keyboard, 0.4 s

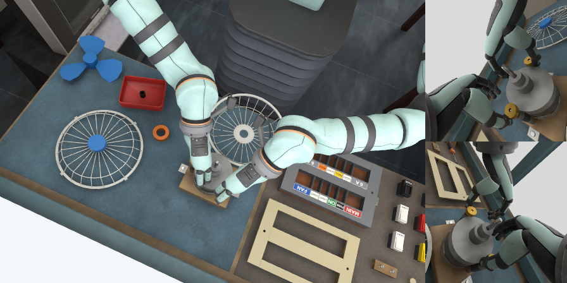R 43 643 186, 1 100 -6, 10 -6 -99, 45, tips 12 8 105, 21 66 106, 5 66 106. L 111 644 142, -4 100 -3, 79 6 61, 45, tips 12 -8 105, 20 -66 105, 6 -66 105. Base. Camera 756, 10 93 37, 99 -11 0

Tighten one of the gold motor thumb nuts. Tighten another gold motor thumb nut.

R> a18 f1 s15 x10 thumb 1 2 1 L> a21 f1 w8 x9 thumb 1 -4 0
